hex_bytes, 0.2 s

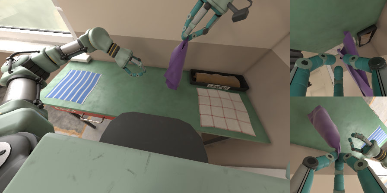R 152 169 381, -41 91 7, -90 -42 12, 0, tips 0 -10 148, 4 4 149, -6 5 148. L -12 347 392, 78 62 -13, 17 0 99, 16, tips 0 18 143, 13 -7 143, -13 -8 142. Base. Head 10 56. Camera 1243, 0 83 56, 100 0 0

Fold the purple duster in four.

800800800800800800A748008008008008008008008008006FE7BF8D87FC770807E8980080A8158137F48197F17F6818800800800800800
